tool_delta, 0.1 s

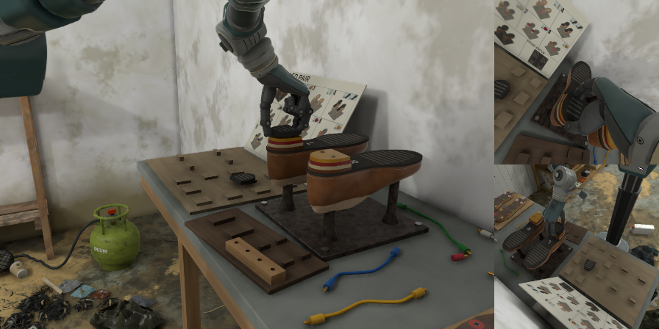R 75 209 858, 0 100 0, 89 0 45, 55, tips 15 11 125, 24 80 125, 6 80 125, -10 42 58, -22 41 52. Base. Camera 1226, 0 32 95, 100 0 0

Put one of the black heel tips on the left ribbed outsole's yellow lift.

R500500501500500500485t500507500i499496501m500496499r500500500l500500500 B500500500
